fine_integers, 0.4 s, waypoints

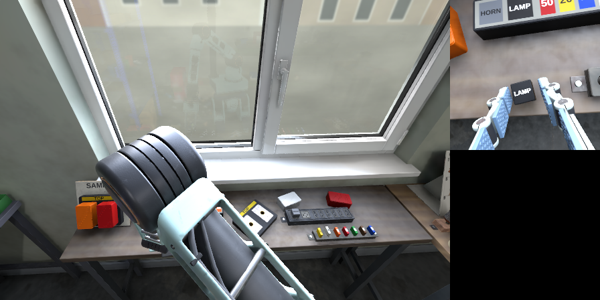R 352 437 45, 42 22 -88, 43 -90 -2, 43. Base. Camera 5 154 777, 78 17 -60, 22 -98 0
35209,43667,4453,-28634,-6406,-7056,4264,0,0,0

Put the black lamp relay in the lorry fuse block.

35231,43705,4458,-28609,-6409,-7056,4264,-7,-3,0
